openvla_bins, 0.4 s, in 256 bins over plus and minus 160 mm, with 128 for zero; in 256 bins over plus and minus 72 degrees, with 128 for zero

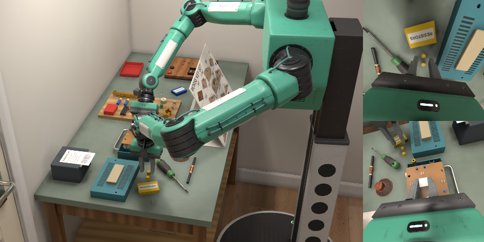R -165 44 2051, -15 97 -18, -98 -11 18, 23. L -127 180 1894, 0 83 55, -98 -12 17, 29. Base. Camera 1245, 0 -83 -55

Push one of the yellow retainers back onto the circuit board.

128 128 128 128 128 128 0 128 147 140 128 128 128 67 128 128 128
